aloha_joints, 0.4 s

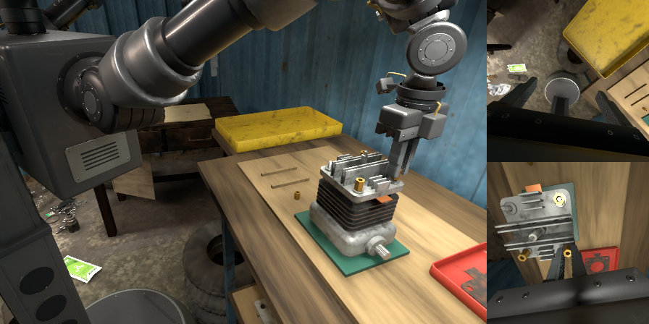R joints -6 123 -9 97 -69 30 39, 358 -642 1035, 0 -1 -100, 90 -45 0, 13. L joints 127 0 -114 76 -77 42 163, 550 48 1102, 0 0 -100, 0 -100 0, 110. Torso joints 682. Camera -173 -690 1297, 70 53 -48, 61 -79 0
[2.220, -0.001, -1.988, 1.322, -1.348, 0.729, 2.837, 1.00, -0.111, 2.151, -0.162, 1.694, -1.203, 0.530, 0.672, 0.12, 0.682]

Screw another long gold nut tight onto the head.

[2.220, -0.005, -1.990, 1.318, -1.348, 0.731, 2.835, 1.00, -0.113, 2.134, -0.146, 1.686, -1.224, 0.523, 1.564, 0.00, 0.682]
